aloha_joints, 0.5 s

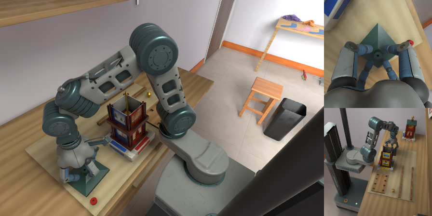R joints 5 -65 14 115 0 51 -37, 394 284 60, 0 0 -100, -14 99 0, 46, tips 0 -32 157, 33 0 158, 0 33 158, -33 0 158. Torso joints 576. Base. Camera 31 381 655, 40 -61 -68, -80 -60 8
[0.082, -1.135, 0.238, 2.013, -0.003, 0.892, -0.652, 0.29, 0.000, -0.032, 0.157, 0.033, 0.000, 0.158, 0.000, 0.033, 0.158, -0.033, 0.000, 0.158, 0.576, 0.000, 0.000, 0.000]

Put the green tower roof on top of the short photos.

[0.084, -1.136, 0.259, 2.027, -0.003, 0.857, -0.653, 0.25, 0.000, -0.027, 0.157, 0.027, 0.000, 0.158, 0.000, 0.027, 0.158, -0.027, 0.000, 0.158, 0.576, 0.000, 0.000, 0.000]
